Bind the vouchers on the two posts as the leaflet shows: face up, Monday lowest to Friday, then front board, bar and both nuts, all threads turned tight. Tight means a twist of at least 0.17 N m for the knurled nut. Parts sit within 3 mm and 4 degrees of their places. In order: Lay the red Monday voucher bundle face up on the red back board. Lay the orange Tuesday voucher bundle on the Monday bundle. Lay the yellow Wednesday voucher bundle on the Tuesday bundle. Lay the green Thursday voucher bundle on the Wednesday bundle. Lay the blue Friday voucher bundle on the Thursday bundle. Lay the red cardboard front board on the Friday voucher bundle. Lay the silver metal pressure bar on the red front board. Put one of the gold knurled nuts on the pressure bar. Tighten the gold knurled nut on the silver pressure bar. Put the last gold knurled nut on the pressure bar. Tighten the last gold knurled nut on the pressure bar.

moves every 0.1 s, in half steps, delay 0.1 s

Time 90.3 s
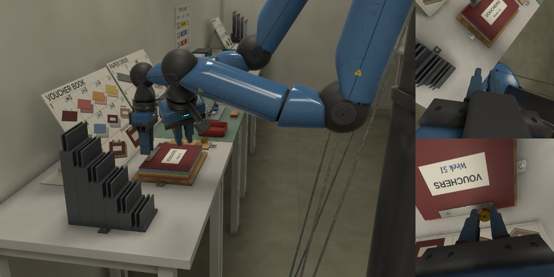C520 R454620546500600500482500402024e533544542 L485589489498585553593482531015e562553436

R504510499
R503510500
R500506500
R500504500
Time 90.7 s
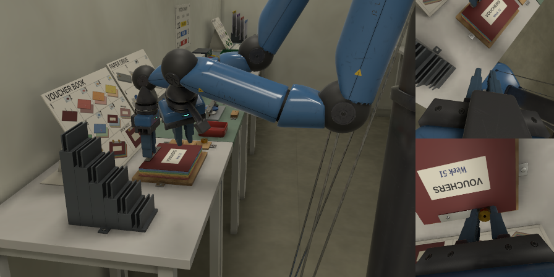C520 R456622546500600500482500402024e533544542 L485589489498585553593482531015e562553436

hold
hold
R500500500500544500500
R500500500500588500500
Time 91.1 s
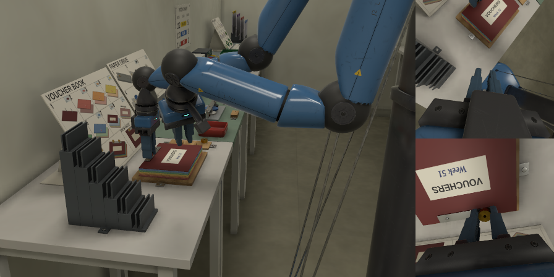C520 R456622546500600500482500402024e533544542 L485589489498585553593482531015e562553436

R500500500500604500500
R500500500500604500500
R500500500500604500500
R501500501500604500500
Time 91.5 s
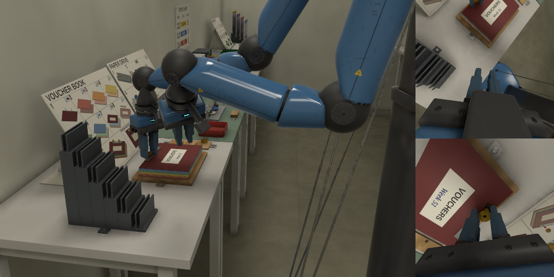C520 R456622546500600500422500438024e533544542 L485589489498585553593482531015e562553436

R501500501500604500500
R501500501500604500500
R501500501500604500500
R503500500500604500500
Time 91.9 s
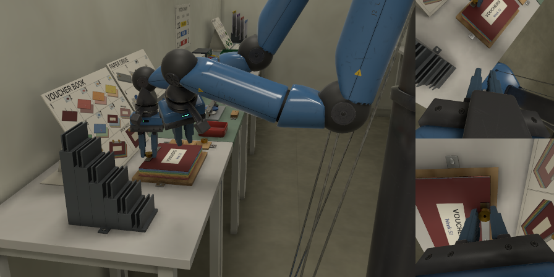C520 R455622546500600500401500512024e533544542 L485589488498585553593482531015e562553436

R503500500500604500500
R503500500500604500500
R503500500500604500500
R503500500500598500510
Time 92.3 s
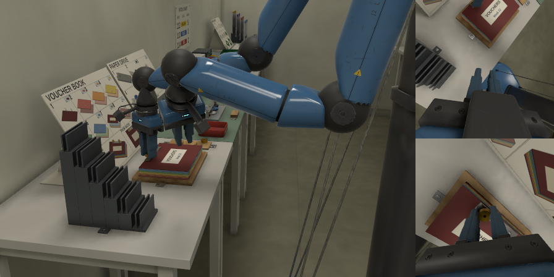C520 R455622546500600500439500579024e533544542 L485589489498585553593482531015e562553436

R503500500500566500508
R503500500500530500500
hold
hold
